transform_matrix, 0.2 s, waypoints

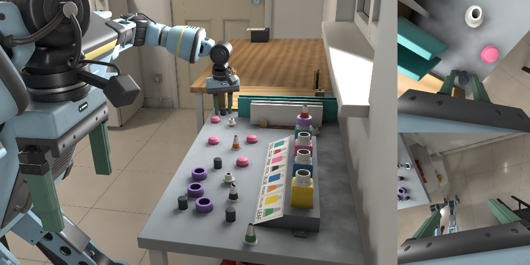R 341 -314 271, 0 0 -100, 0 -100 0, 110. L 346 614 16, 0 0 -100, -94 -34 0, 36. Base. Camera 581 -666 515, -23 88 -41, 97 23 -5
right matrix: 1.000 -0.001 0.000 0.341 -0.001 -1.000 0.000 -0.314 0.000 0.000 -1.000 0.271; gripper: 0.110
left matrix: 0.344 -0.939 0.001 0.346 -0.939 -0.344 -0.003 0.614 0.003 0.000 -1.000 0.016; gripper: 0.036
base: 0.000 0.000 0.000

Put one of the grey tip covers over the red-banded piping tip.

right matrix: 1.000 -0.002 0.000 0.340 -0.002 -1.000 0.000 -0.314 0.000 0.000 -1.000 0.271
left matrix: 0.344 -0.939 0.004 0.346 -0.939 -0.344 -0.001 0.614 0.002 -0.003 -1.000 0.016; gripper: 0.013
